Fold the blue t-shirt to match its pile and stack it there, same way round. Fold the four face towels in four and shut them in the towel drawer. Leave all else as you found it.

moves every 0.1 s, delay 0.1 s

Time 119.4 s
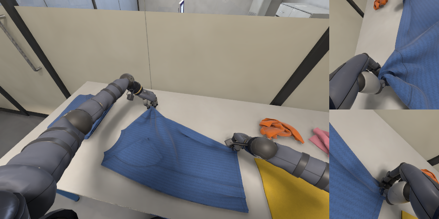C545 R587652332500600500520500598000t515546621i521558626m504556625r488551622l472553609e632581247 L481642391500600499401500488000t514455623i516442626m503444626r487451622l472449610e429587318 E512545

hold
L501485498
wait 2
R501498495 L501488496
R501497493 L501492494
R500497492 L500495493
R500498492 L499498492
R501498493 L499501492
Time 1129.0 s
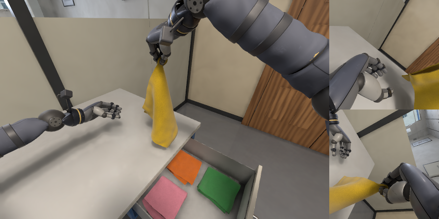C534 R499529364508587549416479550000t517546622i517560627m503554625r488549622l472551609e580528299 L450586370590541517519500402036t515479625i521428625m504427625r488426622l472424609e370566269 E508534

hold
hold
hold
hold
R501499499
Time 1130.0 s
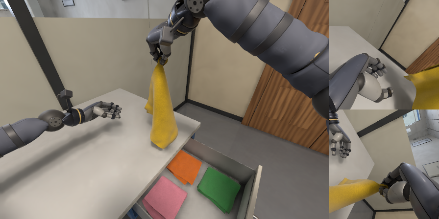C534 R499529364508587549416479550000t517546622i517560627m503554625r488549622l472550609e580527299 L450586370589541517519500402036t515479625i521428625m504427625r488426622l472424609e370566269 E508534

hold
hold
hold
hold
hold
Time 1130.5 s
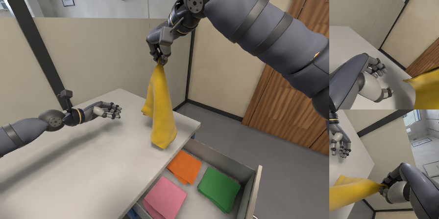C534 R499529364508587549416479550000t517546622i517560627m503554625r488549622l472550609e580528299 L450586370589541517519500402036t515479625i521428625m504427625r488426622l472424609e369566269 E508534

hold
hold
hold
hold
hold
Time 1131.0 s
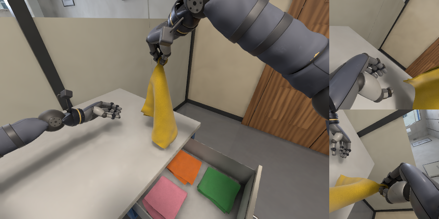C534 R499529364508587549416479550000t517546622i517560627m503554625r488549622l472550609e580528299 L450586370589541517519500402036t515479625i521428625m504427625r488426622l472424609e370566269 E508534

hold
hold
hold
hold
hold
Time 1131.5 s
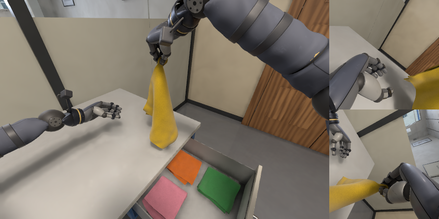C534 R499529364508587549416479550000t517546622i517560627m503554625r488549622l472550609e580528299 L450586370589541517519500402036t515479625i521428625m504427625r488426622l472424609e370566269 E508534

hold
L500499502500502500500m500501500r500501500l500501500
L500499506500504500500t500499500i500501500m501500500r500502500l500502500
L501498509500507499500m500501500
L502498511500510498500m500499500r500502500
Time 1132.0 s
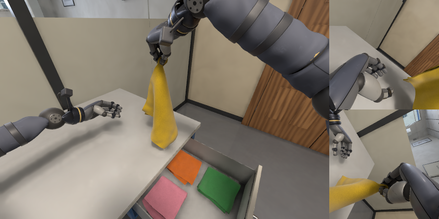C534 R499529364508587549416479550000t517546622i517560627m503554625r488549622l472550609e580528299 L450586371590541513515500401036t515478625i521428625m504428625r488428622l472426609e370567270 E508534

L504497512500512497500t500495499i500503500m500501500l501501500
L505497513500514497500t500498500i500502500m500503500r500502500l501502500
L507497514501515496500t500495500i500502500m500502500
L508497514500515496500t500499500m500503500r500502500l500502500
L511497512499515496500t500498500i500503500m500501500
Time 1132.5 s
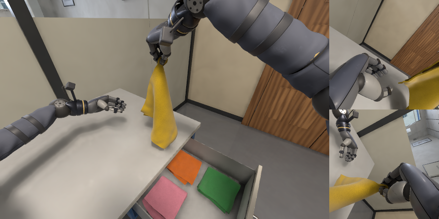C534 R499529364508587549416479550000t517546622i517560627m503554625r488549622l472550609e580528299 L452584377593535490489500401029t516474624i521431625m504430625r488430622l473428610e377576281 E508534

L514497510500515496500t500494499i500505499m500502500r500502500l500502500e525507530
L518498507499515496500t500499500i500501500m499500500
L521499504499515496500t500495499i500502500m500502500l500502500
L522499502499513496500t499502500i500499500
L520499501499510497500m501500500r500501500
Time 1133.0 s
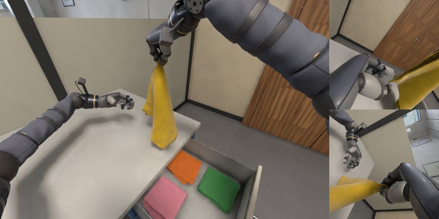C534 R499529364508587549416479550000t517546622i517560627m503554625r488549622l472550609e580528299 L461583380589527463461501408021t516470624i521434625m504432625r488432622l473430610e391581298 E508534

L515499499499508498500i500499500m500501500
L511500499499505499500
L506500500499502499500
hold
L500499500500500500500
